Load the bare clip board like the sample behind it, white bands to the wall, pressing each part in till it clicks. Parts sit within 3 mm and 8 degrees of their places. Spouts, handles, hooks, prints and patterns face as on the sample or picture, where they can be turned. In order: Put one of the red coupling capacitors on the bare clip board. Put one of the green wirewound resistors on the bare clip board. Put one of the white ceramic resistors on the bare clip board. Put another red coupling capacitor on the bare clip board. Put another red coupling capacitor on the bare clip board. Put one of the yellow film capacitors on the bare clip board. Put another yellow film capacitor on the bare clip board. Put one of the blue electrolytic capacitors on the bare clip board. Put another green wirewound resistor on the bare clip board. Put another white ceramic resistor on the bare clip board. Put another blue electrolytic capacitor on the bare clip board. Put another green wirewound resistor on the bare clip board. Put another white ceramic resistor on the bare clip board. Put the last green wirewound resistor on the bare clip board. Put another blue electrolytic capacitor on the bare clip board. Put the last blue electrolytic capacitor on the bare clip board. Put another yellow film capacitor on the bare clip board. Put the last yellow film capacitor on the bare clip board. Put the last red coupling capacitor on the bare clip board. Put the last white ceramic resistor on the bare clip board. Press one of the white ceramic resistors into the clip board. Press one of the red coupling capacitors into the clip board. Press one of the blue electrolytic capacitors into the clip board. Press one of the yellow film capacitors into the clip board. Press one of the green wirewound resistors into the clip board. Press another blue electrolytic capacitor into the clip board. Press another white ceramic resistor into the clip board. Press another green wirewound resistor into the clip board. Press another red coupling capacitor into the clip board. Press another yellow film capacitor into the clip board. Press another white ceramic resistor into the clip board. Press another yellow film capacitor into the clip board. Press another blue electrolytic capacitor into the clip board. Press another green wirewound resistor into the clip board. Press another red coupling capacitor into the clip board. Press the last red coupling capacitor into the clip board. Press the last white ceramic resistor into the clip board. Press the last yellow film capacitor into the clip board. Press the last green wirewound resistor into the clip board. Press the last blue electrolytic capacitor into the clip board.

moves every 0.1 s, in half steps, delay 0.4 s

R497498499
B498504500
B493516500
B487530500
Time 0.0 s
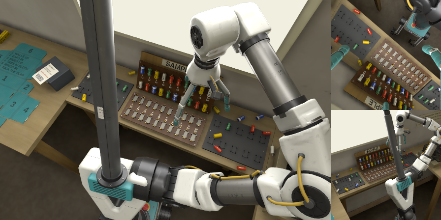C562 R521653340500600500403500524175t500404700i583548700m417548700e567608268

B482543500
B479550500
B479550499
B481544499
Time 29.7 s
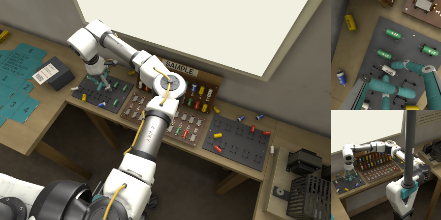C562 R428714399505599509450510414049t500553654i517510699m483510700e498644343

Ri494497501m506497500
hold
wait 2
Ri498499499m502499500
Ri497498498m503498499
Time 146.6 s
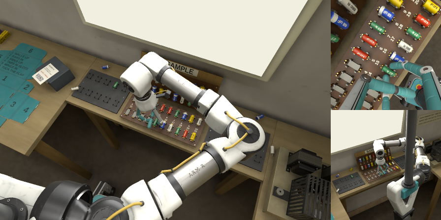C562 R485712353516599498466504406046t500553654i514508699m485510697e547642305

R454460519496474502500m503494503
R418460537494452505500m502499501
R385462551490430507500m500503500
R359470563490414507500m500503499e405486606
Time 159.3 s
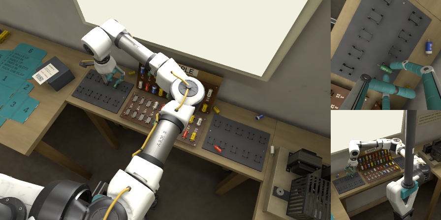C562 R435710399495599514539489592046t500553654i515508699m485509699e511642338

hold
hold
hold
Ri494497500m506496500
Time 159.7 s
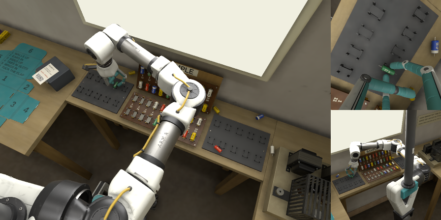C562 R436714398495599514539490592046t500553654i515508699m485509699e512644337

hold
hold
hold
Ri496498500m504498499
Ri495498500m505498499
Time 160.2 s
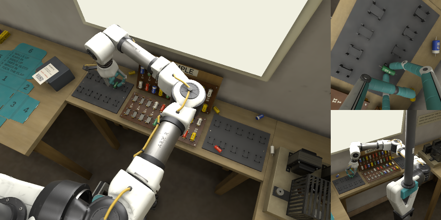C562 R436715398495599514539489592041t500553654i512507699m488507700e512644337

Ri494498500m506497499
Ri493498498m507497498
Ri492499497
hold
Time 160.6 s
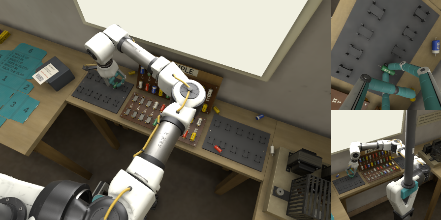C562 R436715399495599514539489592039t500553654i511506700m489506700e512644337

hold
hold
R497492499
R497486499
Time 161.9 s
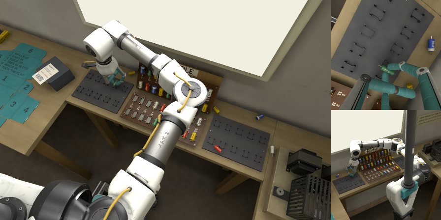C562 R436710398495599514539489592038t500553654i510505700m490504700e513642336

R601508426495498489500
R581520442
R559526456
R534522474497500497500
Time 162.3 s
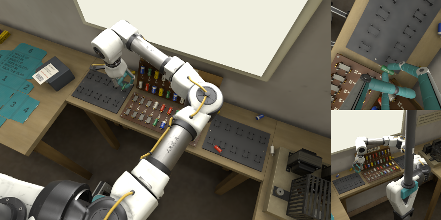C562 R451704389499599512538489592038t500553654i510505700m490504700e525639329

R516512486497500497500
hold
hold
hold
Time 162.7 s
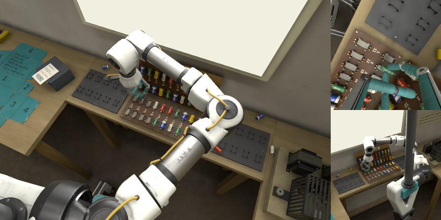C562 R466707379503599511537489592038t500553654i510505700m490504700e536639319

R497504499500498500500
R497512499502496499500
R497518499
R497518497
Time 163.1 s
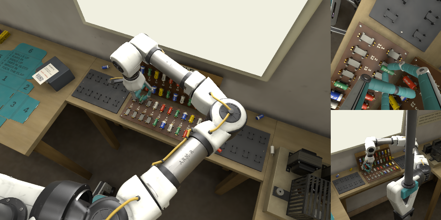C562 R468708377504599509537490592038t500553654i510505700m490504700e537640318

R497514499
R497510499
R497506499
hold
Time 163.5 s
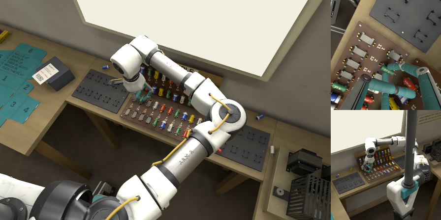C562 R468710377504599510536489593038t500553654i510505700m490504700e537641318

hold
hold
Ri507504500m493504500
Ri512507500m487507500
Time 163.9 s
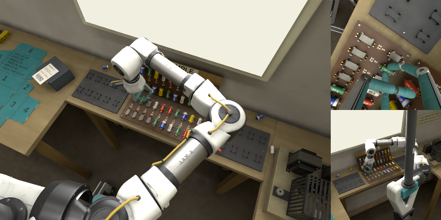C562 R468712377504599510535489593038t500553654i510505700m490504700e537642318

Ri513507500m487507500
Ri505503500m495504500
Rm498502501
Ri500500502m501501502
Ri498499503m504500503
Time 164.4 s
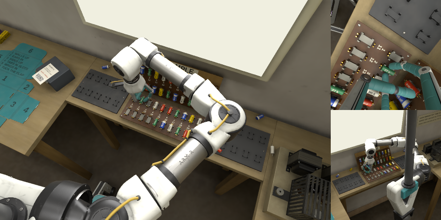C562 R468713377504599510535489593047t500553654i516508700m483508700e537642318

Ri496498503m506499502
Ri496498502m506498501
Ri498499500m503498499
Ri501501498m498500499
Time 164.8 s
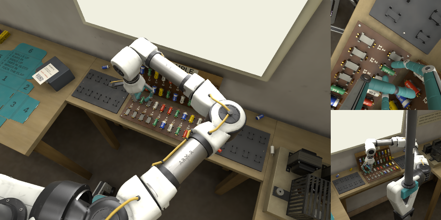C562 R468712377504599510535489593051t500553654i518510699m481509700e537642318

Ri502501498m497501499
Ri503502499m496502499
Ri502502499
R497496499
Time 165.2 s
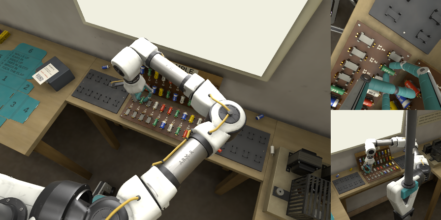C562 R468713377504599510535489593042t500553654i513507702m488507701e537642318

R497488499i502501500
R496478502i501500500
R485466511502506499500
R470458526504516498500
R441458555505532496500
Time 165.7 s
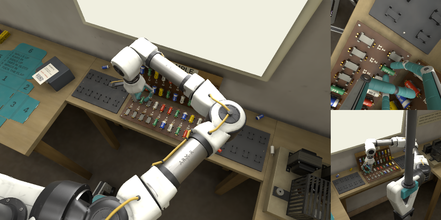C562 R468713377504599510535489593048t500553654i516509699m484509700e537642318

R415462580508546494500i500501500
R395472599513556494500
R383478611516562493500
R379486616519566494500
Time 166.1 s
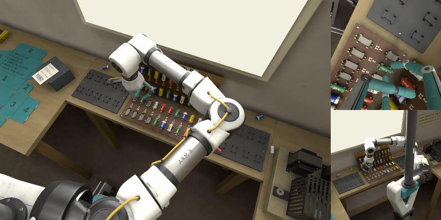C562 R467708379504599511538488592048t500553654i517509699m483509700e535640320

R377494616522568495500
R377502616523568497500
R379508616525566498500
R381516612525564498500
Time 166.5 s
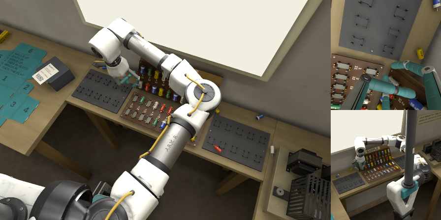C562 R453704393511599513561483577049t500553654i517510700m483509700e518636334

R390524606526558499500
R411534586522548499500
R436538562517534499500
R464530536513520499500
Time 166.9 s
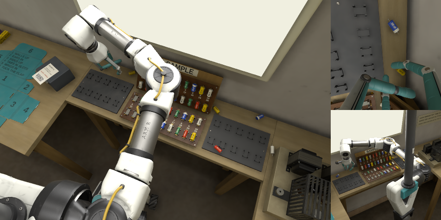C562 R434704413520596518585474547049t500553654i517510700m483509700e490635346

hold
hold
hold
hold
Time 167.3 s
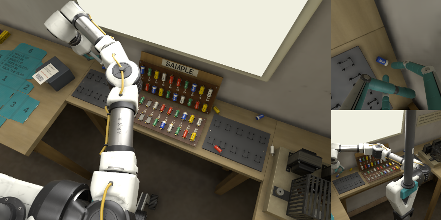C562 R420708427525594521593470520049t500553654i517510700m483509700e463636349

hold
R500510489
R501520482
R503528481500498500500
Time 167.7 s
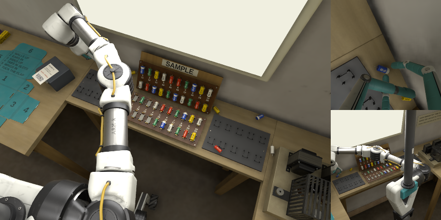C562 R417711430527593523594469513049t500553654i517510700m483509700e459638349

R501528487
R501524493
R498520496
hold
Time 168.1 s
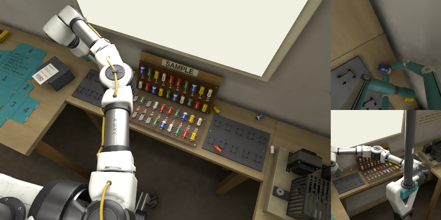C562 R417713429527593524594469513049t500553654i517510700m483509700e460638349

hold
R499500498
hold
hold
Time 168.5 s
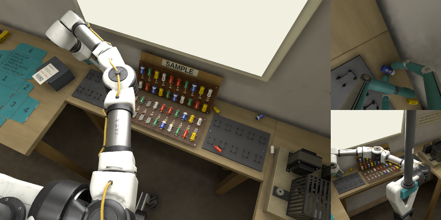C562 R417716428527593524594469514049t500553654i517510700m483509700e462641349

hold
Ri495496500m505497500
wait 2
Ri497499500m502499500
Ri496499500m504499499
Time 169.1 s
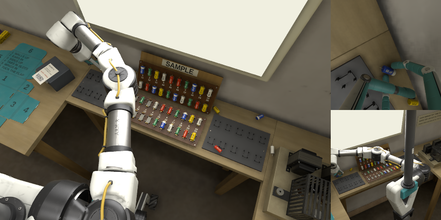C562 R417717428527593524594469514048t500553654i517510700m483509700e462641349

Ri494499499m505499498
Ri493499498m506499498
Ri492499497m507499497
Ri491499497
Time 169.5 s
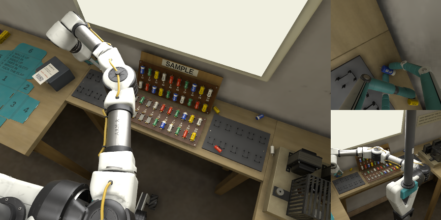C562 R417717428527593524594469514042t500553654i513507700m487507700e462641349

Ri491499497m508499498
hold
hold
R499492498
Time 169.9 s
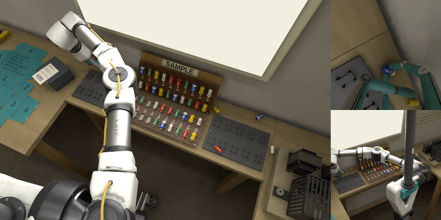C562 R417717428527593524594469514041t500553654i512506700m488507699e462641349

R499484498
R499476498
R499470494
R502464475498496501500
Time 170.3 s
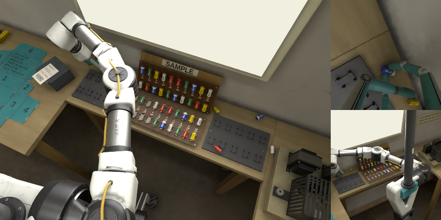C562 R417717428527593524594469514041t500553654i512507700m488507700e462641349

R508458450496488500500
R529454417491472500500
R555456388488458499500
R582464369485444500500
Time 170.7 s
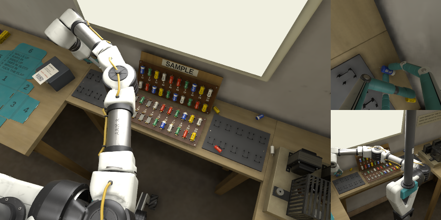C562 R417714428527593524594469514041t500553654i511506699m488507700e462640349

R603472362483434501500
R619480364483428501500
R627488369483424501500
R632496380485422500500
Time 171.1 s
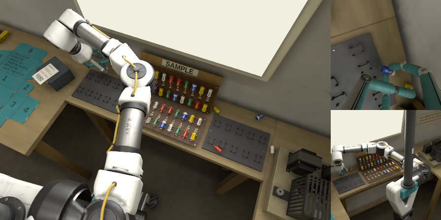C562 R422707415523594524591470530041t500553654i511506699m488507700e476636348

R631504391485424500500
R612514413488436499500
R588520437491450500500
R553516461
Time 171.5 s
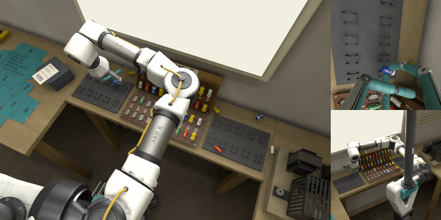C562 R440705394513596524572474565041t500553654i511506699m488507700e507634340

R527510481496484500500
hold
hold
hold
